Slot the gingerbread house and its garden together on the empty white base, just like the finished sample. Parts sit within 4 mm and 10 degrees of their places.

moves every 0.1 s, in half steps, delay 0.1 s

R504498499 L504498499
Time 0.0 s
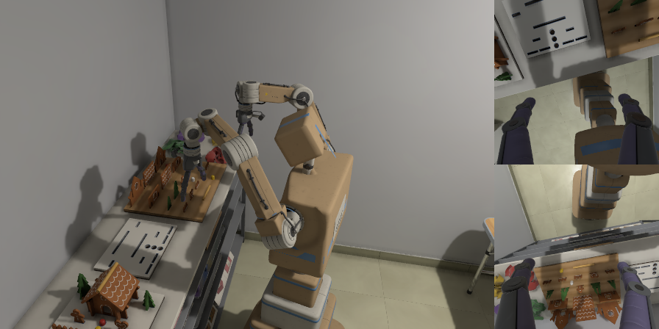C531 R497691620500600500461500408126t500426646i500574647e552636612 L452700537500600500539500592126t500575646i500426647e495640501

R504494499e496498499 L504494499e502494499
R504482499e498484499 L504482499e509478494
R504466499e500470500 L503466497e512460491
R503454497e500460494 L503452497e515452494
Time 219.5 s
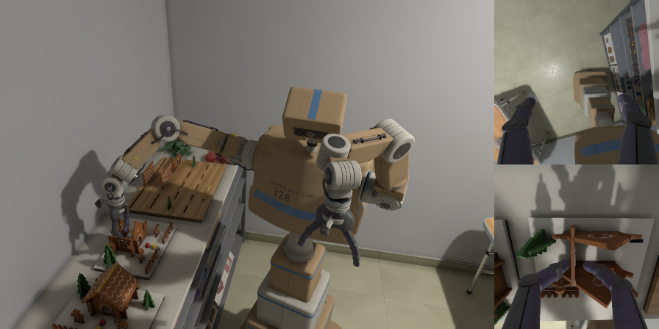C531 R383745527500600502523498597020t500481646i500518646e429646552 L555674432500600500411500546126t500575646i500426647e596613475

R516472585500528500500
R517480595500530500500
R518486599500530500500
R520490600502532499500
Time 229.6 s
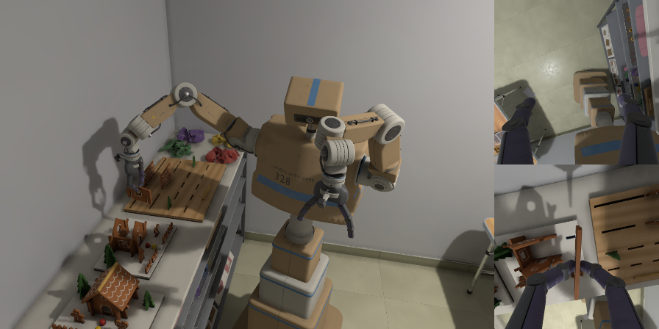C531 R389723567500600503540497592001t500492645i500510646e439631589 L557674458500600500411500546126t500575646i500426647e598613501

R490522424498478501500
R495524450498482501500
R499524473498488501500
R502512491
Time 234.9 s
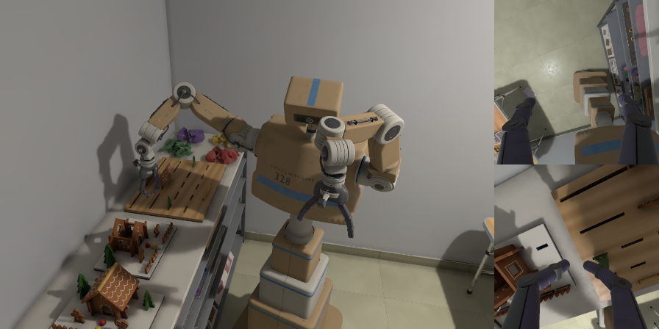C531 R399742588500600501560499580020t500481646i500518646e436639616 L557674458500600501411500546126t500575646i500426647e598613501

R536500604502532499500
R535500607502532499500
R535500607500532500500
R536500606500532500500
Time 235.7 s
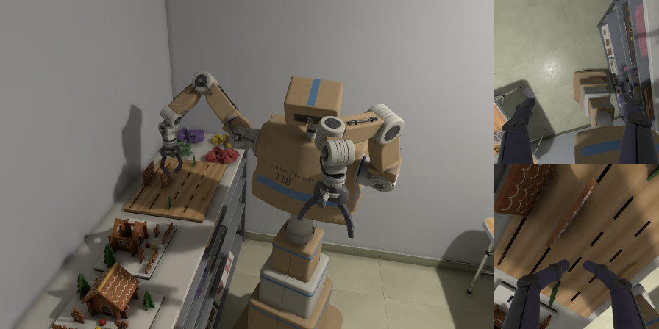C531 R413743635500600500591499541020t500481646i500518646e455635639 L557674458500600500411500546126t500575646i500426647e598613501

R534500603501530502500
R534500605501532502500
R535500607500532500500
R536502604500532500500
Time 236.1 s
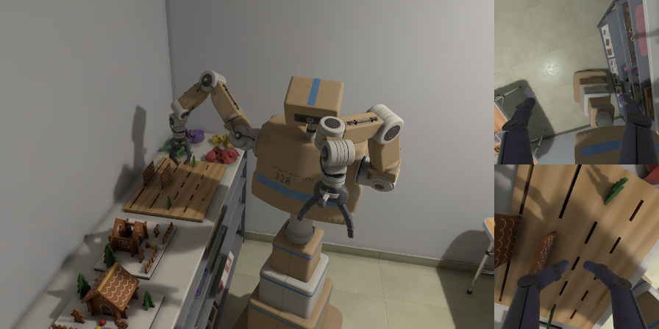C531 R419744655500600500598500521020t500481646i500518646e462636646 L557674458500600500411500546126t500575646i500426647e598613501

R535504602502532501500
R531506595502528501500
R527508586502526499500
R521512563502520499500
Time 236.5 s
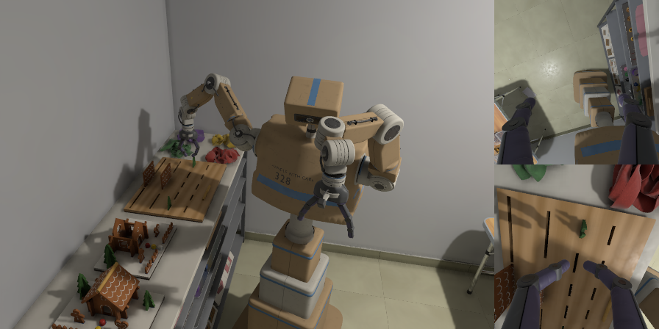C531 R426745681500600500600500495020t500481646i500518646e466641652 L557674458500600500411500546126t500575646i500426647e598613501

R515514540502514501500
R508508516
R505500505500502500500
hold
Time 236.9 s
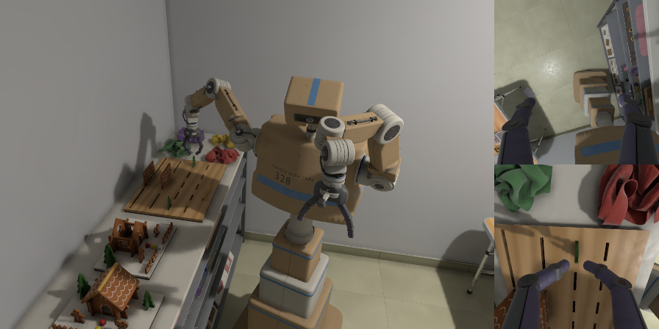C531 R429748691500600500599500484020t500481646i500518646e466647655 L557674459500600500411500546126t500575646i500426647e598613501

hold
R500516500
R499538498
R502550499
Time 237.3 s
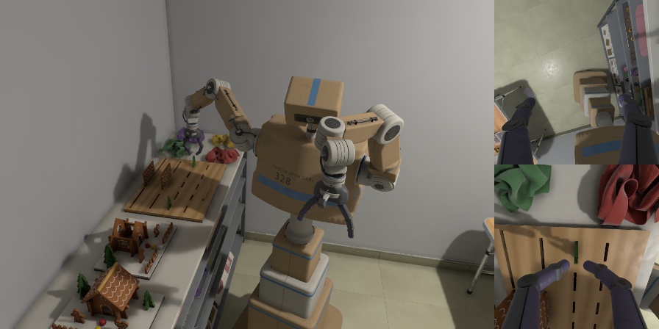C531 R429750690500600500599500484020t500481646i500518646e466648656 L557674458500600500411500546126t500575646i500426647e598613501

R502552501
R502546499
R502536499
R502518499
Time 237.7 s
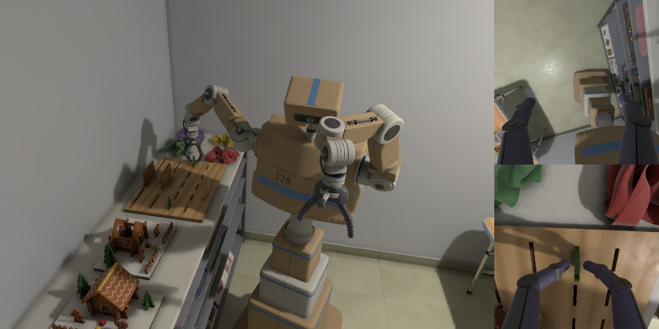C531 R429762690500600500599500484020t500481646i500518646e464656658 L557674459500600500411500546126t500575646i500426647e598613501

hold
hold
Rt500504500i500496500
hold
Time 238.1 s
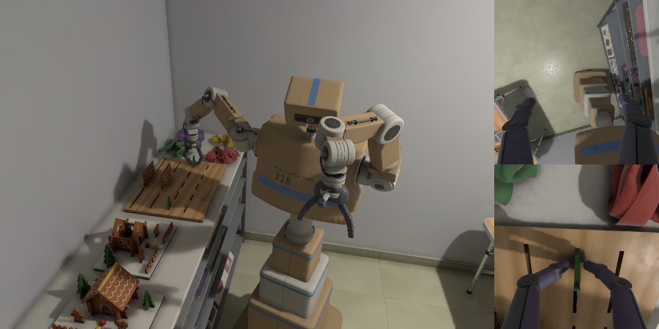C531 R429764690500600500599500484020t500481646i500518646e463658658 L557674458500600500411500546126t500575646i500426647e598613501

Ri500496500
Rt500504500i500495500
Rt500504500
Ri500495500
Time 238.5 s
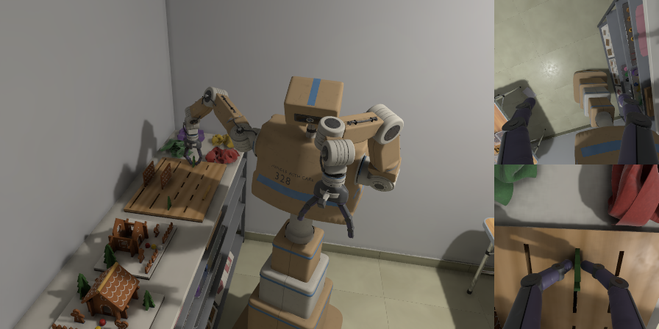C531 R429764690500600500599500484010t500486646i500513646e463658658 L557674458500600500411500546126t500575646i500426647e598613501

Rt500504500i500495500
Rt500504500i500495500
Rt500499500i500499499
Rt500503498i500493496
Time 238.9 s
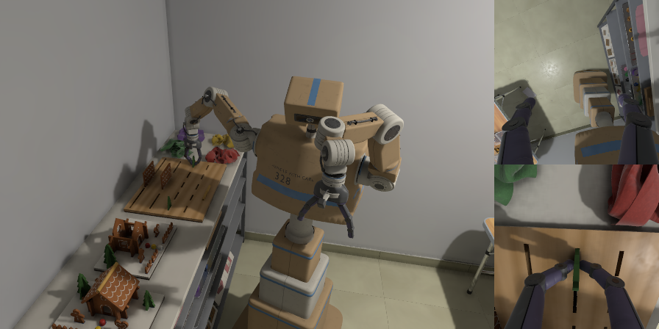C531 R429764690500600500599500484004t500490646i500510647e463658658 L557674458500600500411500546126t500575646i500426647e598613501

Rt500507496i500487493
Rt500511495i500485493
R504494501
R504480501t500509496
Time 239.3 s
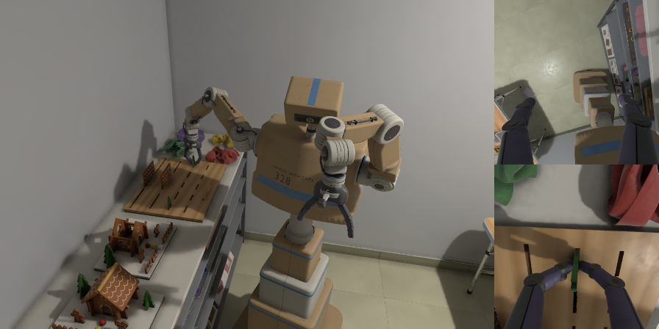C531 R429764690500600500599500484002t500490645i500508645e463658658 L557674458500600500411500546126t500575646i500426647e598613501

R501462498
R497444482
R490438463
R481444437498500499500
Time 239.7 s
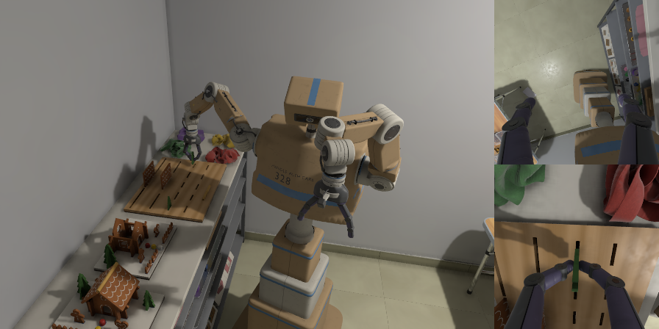C531 R428755688500600500599500484001t500490645i500508645e465652657 L557674459500600500411500546126t500575646i500426647e598613501

R474460416496500499500
R470474404496500501500
R469484401494500502500
R469490399494500500500e484494488
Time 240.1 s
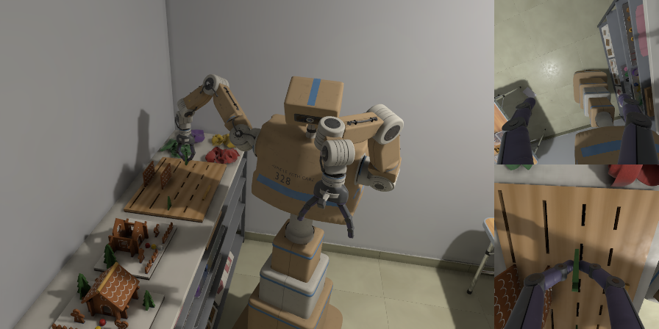C531 R422748668500600499599500484001t500490645i500508645e464642652 L557674458500600500411500546126t500575646i500426647e598613501

R469494401
R467496399496500499500
R468496401
R469496401496500501500
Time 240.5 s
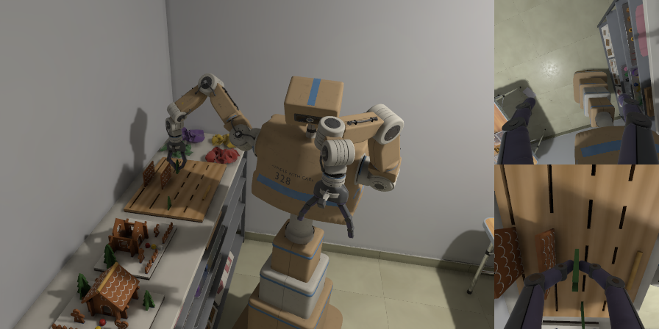C531 R414747646500600496599499484001t500490645i500508645e460640648 L557674458500600500411500546126t500575646i500426647e598613501

R469496399494502502500
R469496401
R469496399496500499500
R469496399496500499500
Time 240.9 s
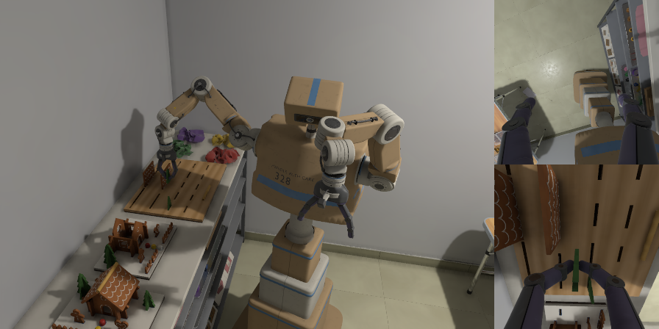C531 R407747623500600494599499483001t500490645i500508645e452642643 L557674458500600500411500546126t500575646i500426647e598613501

R469496399496500501500
R469496401496500501500
R469496401496500501500e450544461
R466496397496500501500e447558456
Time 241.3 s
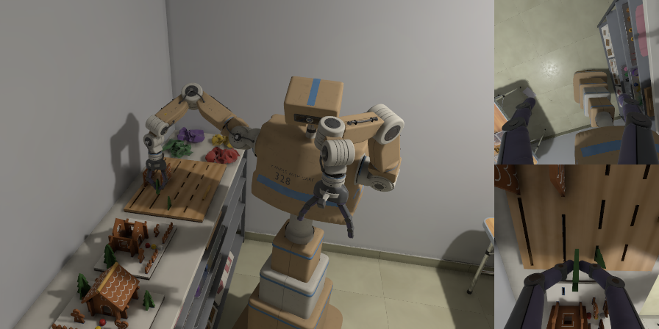C531 R400746601500600492599498483001t500490645i500508645e441648635 L557674458500600500411500546126t500575646i500426647e598613501

R468500401496500501500e450562451
R477504419496500501500e459560453
R482506439e470540456
R484504448e479506454
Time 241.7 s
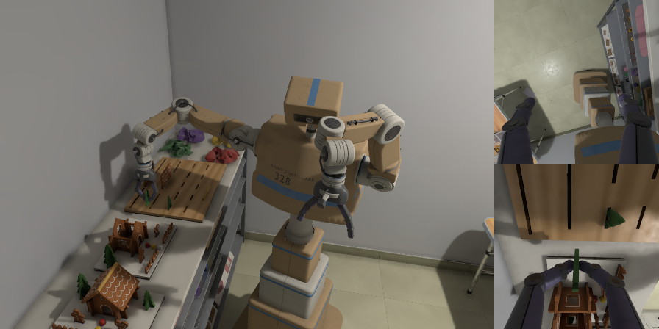C531 R393748581501599489598497483001t500490645i500508645e431660625 L557674458500600500411500546126t500575646i500426647e598613501

R486512446496500501500e482484441
R484526438e483480428
R485538442496500501500
R492540463
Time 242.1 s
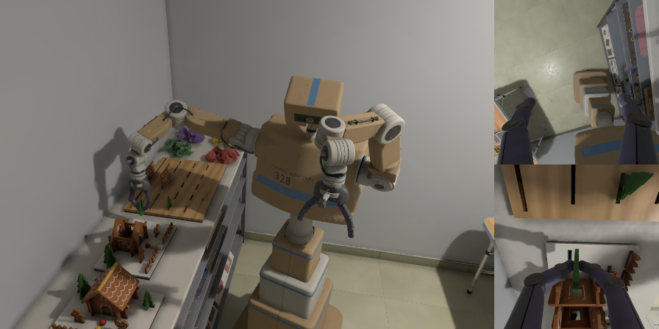C531 R389753569501599489598497482001t500490645i500508645e427659612 L557674458500600500411500546126t500575646i500426647e598613501

R498528484
R501510498
hold
hold
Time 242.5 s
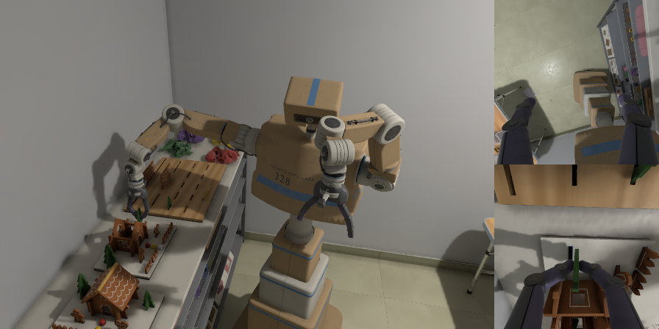C531 R388759565501599488598497482001t500490645i500508645e425661606 L557674458500600500411500546126t500575646i500426647e598613501

hold
R496500501500500506500t500509496i500487495
R490502503498502509500
R490504503500502506500
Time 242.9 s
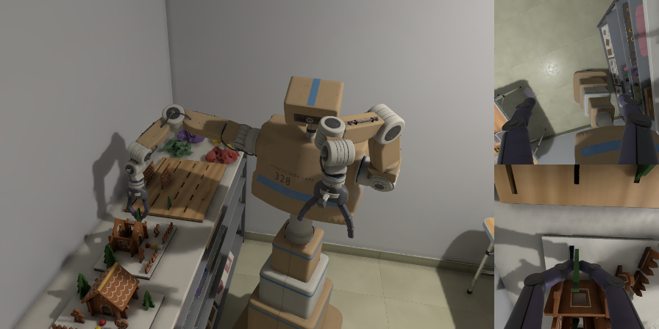C531 R387759565498599487598500482001t500490645i500508646e425661606 L557674458500600500411500546126t500575646i500426647e598613501

R493506504
R499504502
R502504501
R502504501
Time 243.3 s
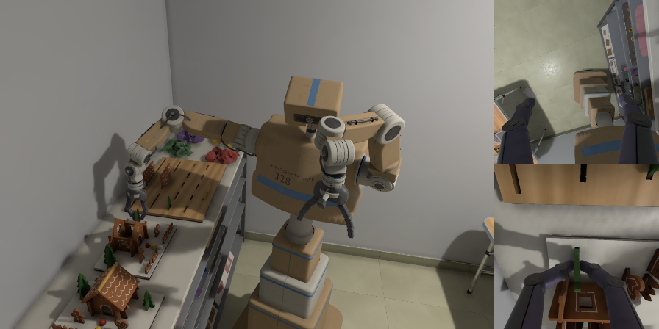C531 R385761565496599487598501482001t500490645i500508646e425662606 L557674458500600500411500546126t500575646i500426647e598613501

R503504503
hold
R503498505
R503500503508500500500
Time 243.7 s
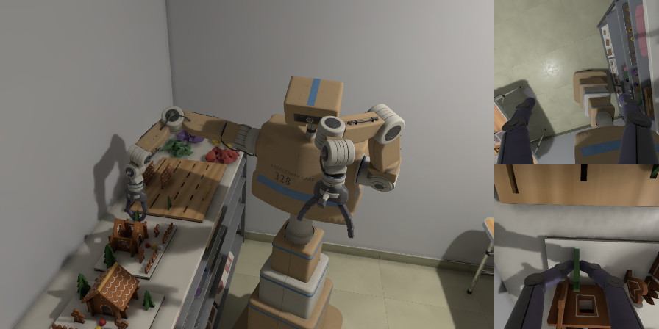C531 R385762566496599487598501482001t500490645i500508646e425663605 L557674458500600500411500546126t500575646i500426647e598613501

R503502497518500497500
R502504493518500497500
R502504493512500499500
R503500497506500498500
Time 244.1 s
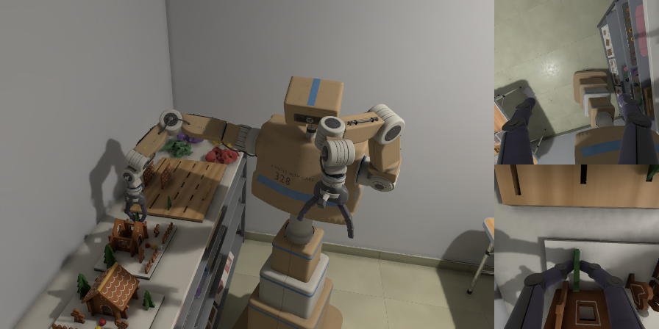C531 R385764565498600498598502482001t500490645i500508646e425662596 L557674458500600500411500546126t500575646i500426647e598613501

R504496501502500499500
hold
hold
Rt500507497i500490495
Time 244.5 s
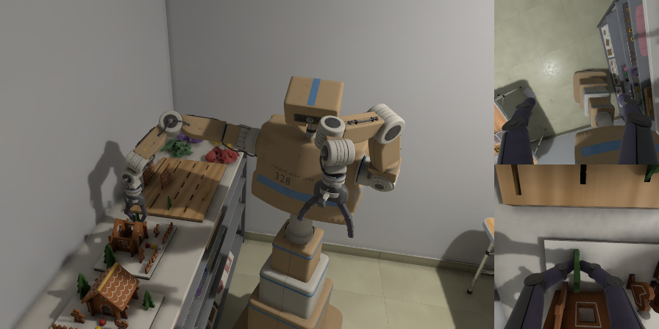C531 R385764565498600500598502482001t500490645i500508646e425662593 L557674458500600500411500546126t500575646i500426647e598613501

Rt500502499i500496499
Rt500499500i500501500
Rt500497500i500503500
Rt500495500i500505500
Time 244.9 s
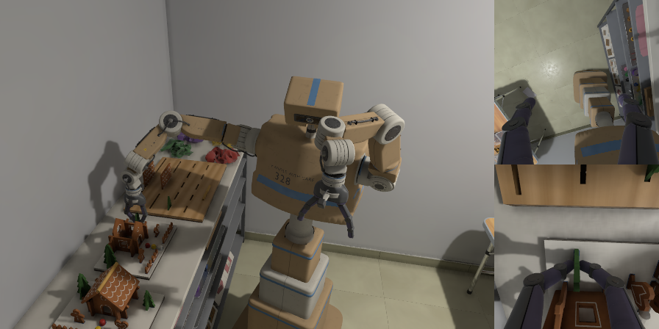C531 R385764565498600500598502482004t500489645i500510646e425662593 L557674458500600500411500546126t500575646i500426647e598613501

Rt500492500i500509500
Rt500494501
Rt500497501i500505500
hold
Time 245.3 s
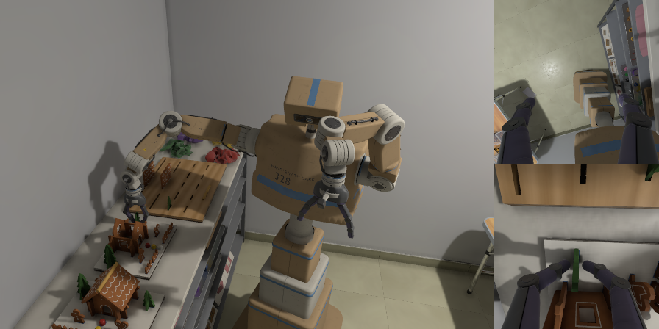C531 R385764565498600500598502482019t500481646i500517646e425662593 L557674458500600500411500546126t500575646i500426647e598613501

hold
R502492501
R502478501
R502460501
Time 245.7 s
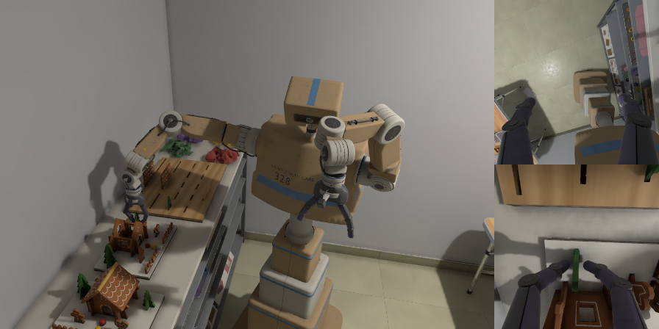C531 R385763565498600500598502482020t500482646i500518646e425661593 L557674458500600500411500546126t500575646i500426647e598613501

R504440501
R505424503502500499500
R516428512508500498500
R527440524514500496500
